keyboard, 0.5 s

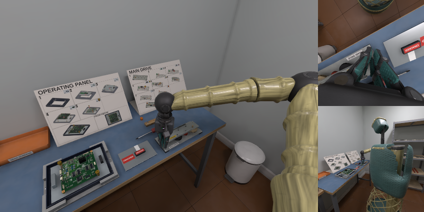R 25 553 470, 0 100 -1, -98 0 21, 8. Base. Head -20 35. Camera 606, 0 58 81, 100 0 0

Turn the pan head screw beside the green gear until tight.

> a10 w9 i1 e55 l1 x8
